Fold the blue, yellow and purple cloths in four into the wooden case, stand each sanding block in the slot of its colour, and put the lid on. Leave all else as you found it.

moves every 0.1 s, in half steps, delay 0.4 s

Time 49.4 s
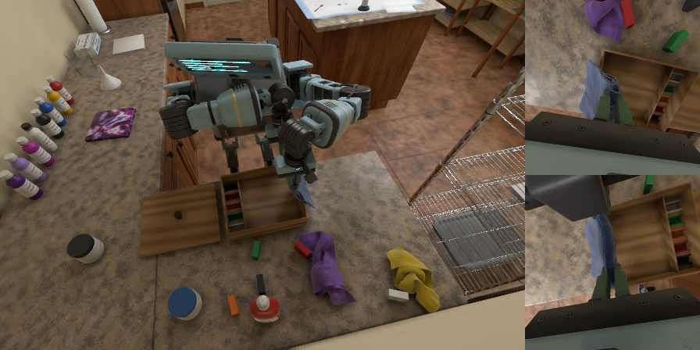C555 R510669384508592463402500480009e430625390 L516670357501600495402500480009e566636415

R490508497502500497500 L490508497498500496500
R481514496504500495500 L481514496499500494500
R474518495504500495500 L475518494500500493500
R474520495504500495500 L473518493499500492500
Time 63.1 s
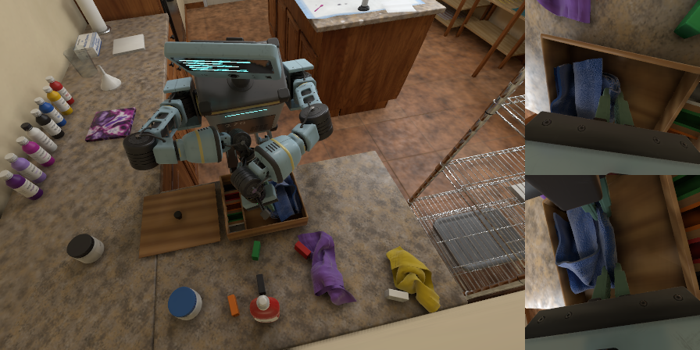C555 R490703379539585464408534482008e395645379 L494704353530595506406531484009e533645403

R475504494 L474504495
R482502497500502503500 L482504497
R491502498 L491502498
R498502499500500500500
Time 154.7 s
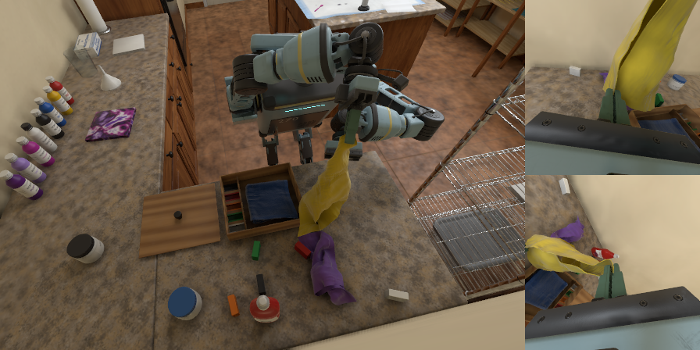C555 R542606346481558421503420441002e484604410 L554666357489527404401500512002e635665417

R508510499506492482500e479516477 L536486505508514499500
R510510500504492481500 L536486505508516496500
R510512500504492481500 L538488503508516496500
R512508501506492482500 L536484502507514498500
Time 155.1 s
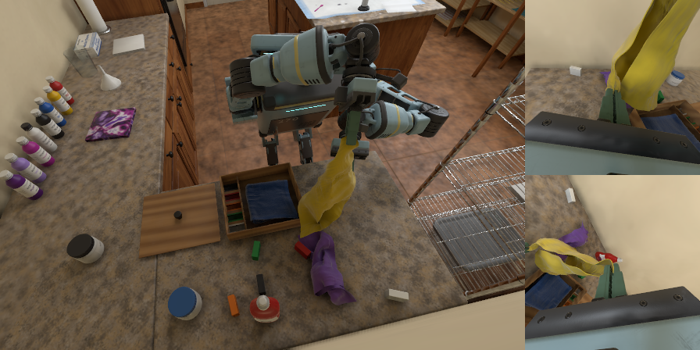C555 R544608346488561422499421439002e482605408 L558664357483531406402501518002e640664420

R513510500506490482500e479518477 L538486503510514497500
R511512498506490482500e480526473 L536486505510516497500
R508510499504492481500e478524476 L535486503508516496500
R510510500504492481500 L536486502508514496500
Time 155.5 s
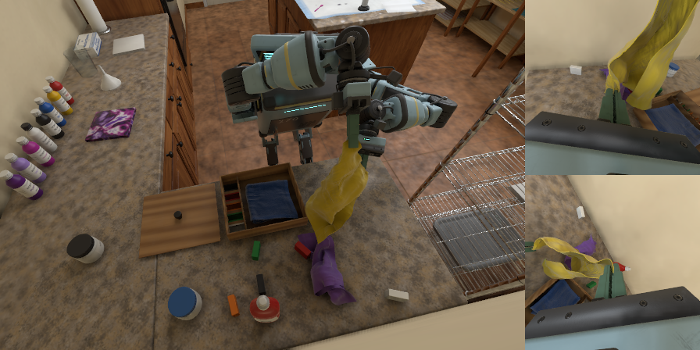C555 R546610346504565424491425435002e476609403 L567661358473538411405502530002e652662431

R512508501506492482500 L536484505507514498500
R510510500507492480500 L538484503508516499500
R510508500505492479500 L537484500510516497500e517486525
R510510500506490482500 L534482501508514496500
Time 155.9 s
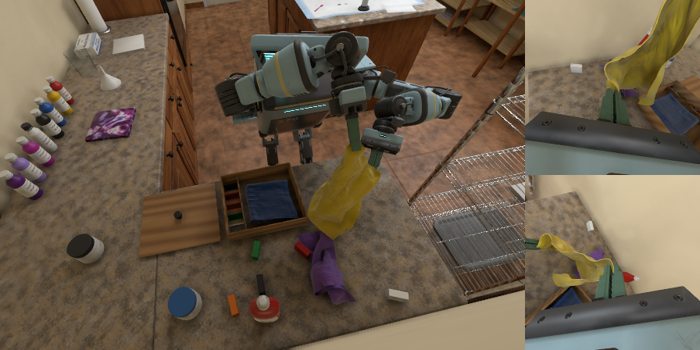C555 R549612346518566427486429431002e472614398 L576657359464545418409502541002e658659440

R508510499506490482500 L533482502506514495500
R508512499506490485500 L534482501505516494500
R508514499509488492500 L531482498503520490500
R508518499510486497500 L528484499501520486500
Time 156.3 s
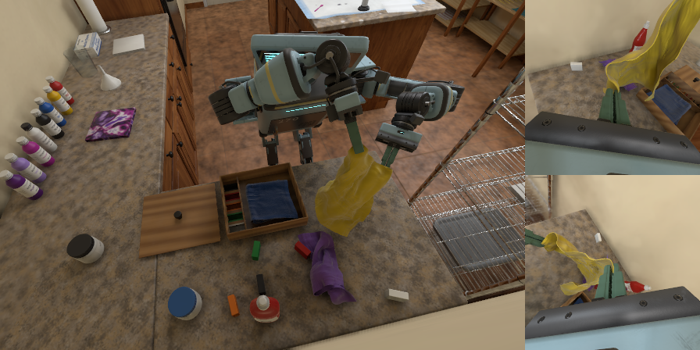C555 R551614346531566431481434428002e468617395 L583654359457550425413501550002e661658444

R507518498510486497500 L527484497499520484500
R507520498511486498500 L527484497497522483500
R505518496510486500500 L525484496497522483500
R505518496510486500500 L528482496496520485500
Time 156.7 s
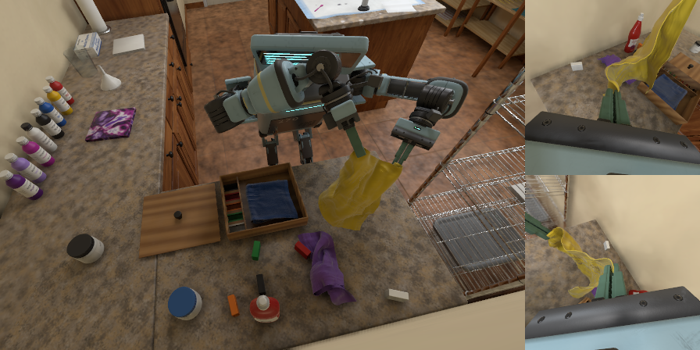C555 R553617346543566439482440422002e465622392 L590650359451555433421504561002e662657447

R504518498510486500500 L529482494496520485500
R504520498510486500500 L526480495497520483500
R504520498511486498500 L526480495497520483500
R505518496511486498500 L526480495497520483500
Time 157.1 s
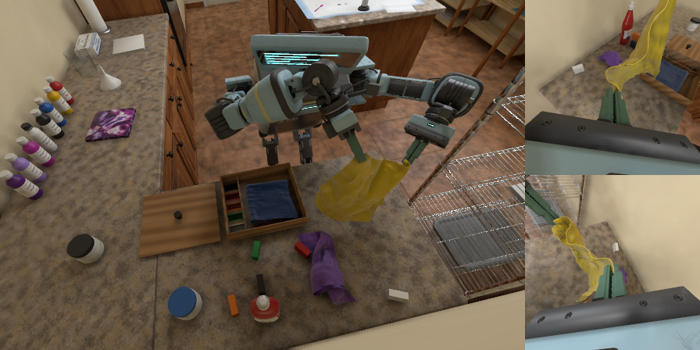C555 R554621346549570449490446416002e464626390 L596646359447560440433514573002e661656445

R505518496508486499500 L528482493497520483500
R504518498508486499500 L528480493497520483500
R502518497510486500500 L528482496497520483500e484474485
R504518498510486500500 L526480495497520483500e482474487
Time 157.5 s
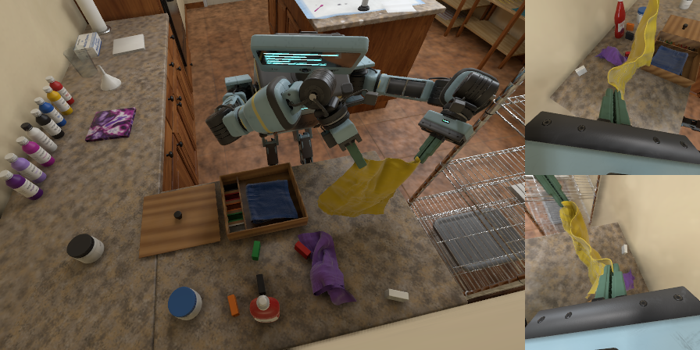C555 R555625345555574460499453412002e465630388 L602642358446566447448523582002e659653442

R504518498510486500500 L529480494499520484500e480474487
R504518498510486500500 L526482495498520486500
R504516498508490499500 L522486494497516488500
R503510500506492499500 L516488495497510490500
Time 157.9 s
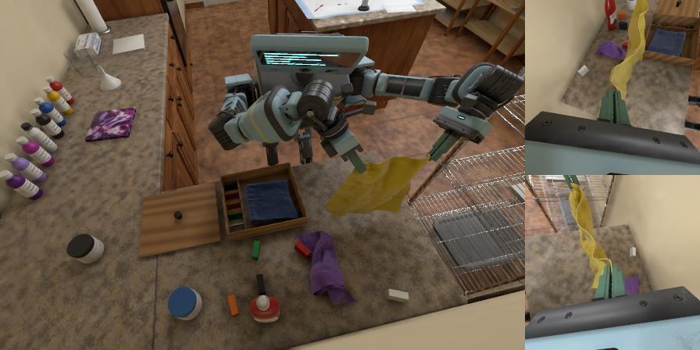C555 R556629344559576472509459409002e466633386 L608638357447572454464530589002e655648439

L508494499499504494500
hold
R500500500
hold
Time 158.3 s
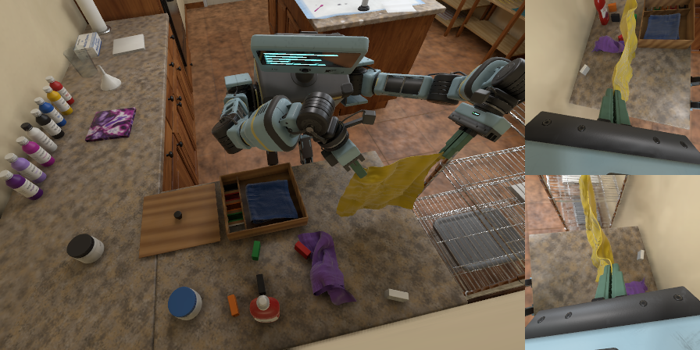C555 R557633344561577482517465408002e468636385 L614634355448576460480534592002e650643435

hold
R498500499 L500500500500502500500
R496500499 L504500501
R491500498 L507500500
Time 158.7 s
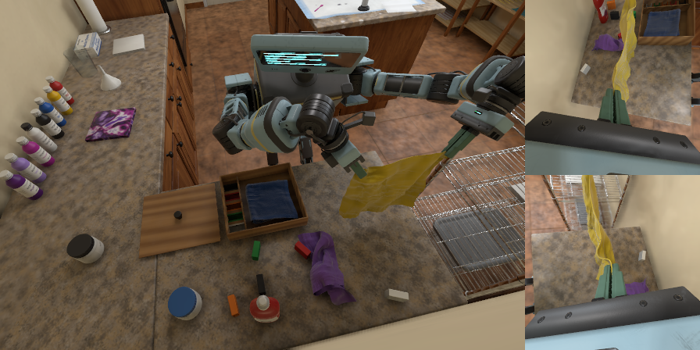C555 R557633344561577483518466408002e469636385 L614634355449577461481535592002e650642435

R491500498 L509500502
R491500498 L509500502
R491500498 L509500502
R492500497e490494503 L509500502
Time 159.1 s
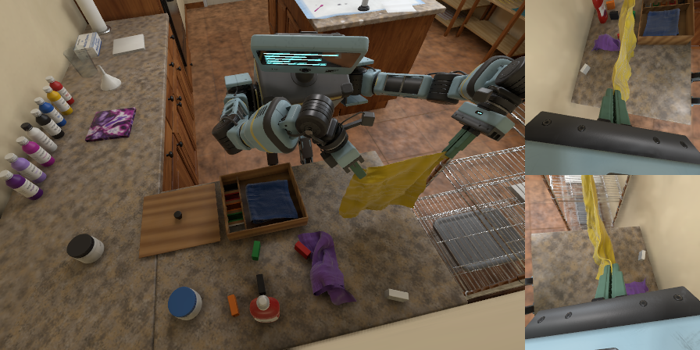C555 R556633344561577483518466408002e468637385 L615634355449577461482534592002e649642435

R492500497 L509500502
R491498498 L509500502
R502500501 L497500500
hold
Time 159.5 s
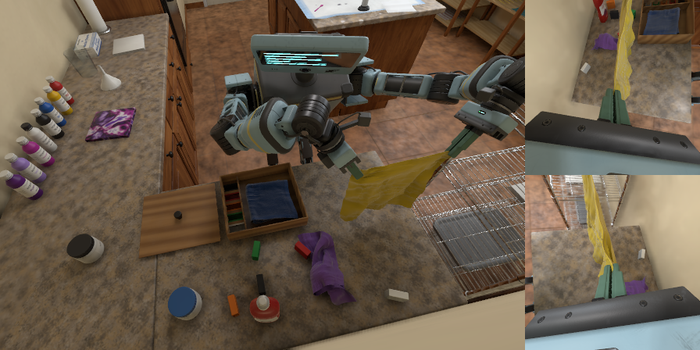C555 R554633343562577484518466408002e467637384 L617634356449577461482535592002e650642435

hold
R498500499
hold
hold
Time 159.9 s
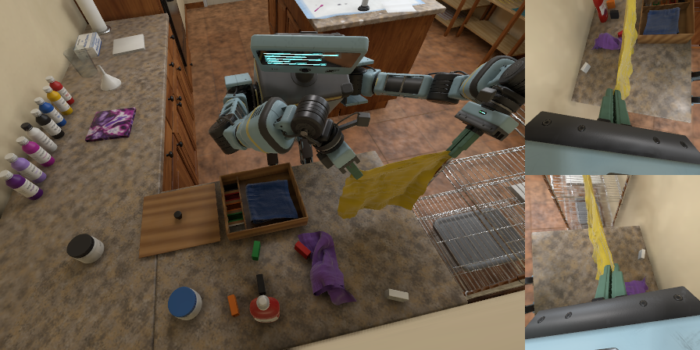C555 R554633343562577484518466408002e466636385 L617634356449577461482534592002e650642435

hold
hold
hold
hold
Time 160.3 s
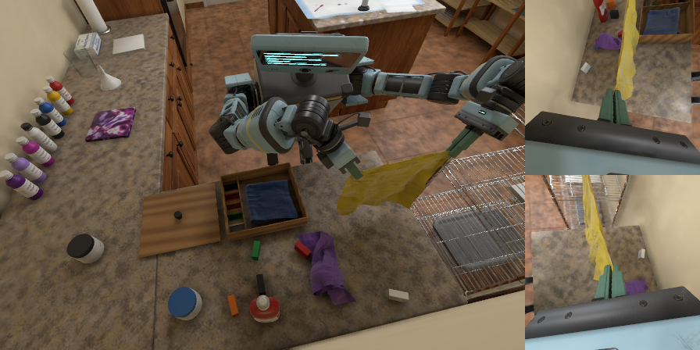C555 R554633343562577483518466408002e466636385 L617634356449577461482534592002e650642435

hold
hold
hold
hold
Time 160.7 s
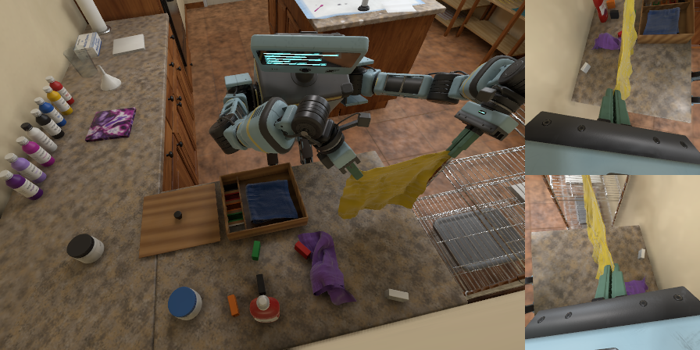C555 R554633343562577483518466408002e466636385 L617634356449577461482534592002e650642435

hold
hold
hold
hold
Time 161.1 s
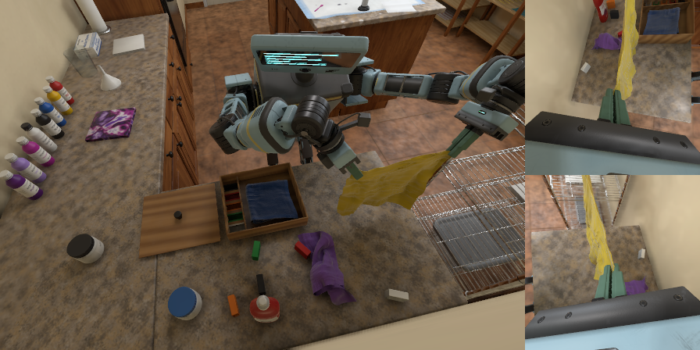C555 R554633343562577484518466408002e466636385 L617634356449577461482534592002e650642435

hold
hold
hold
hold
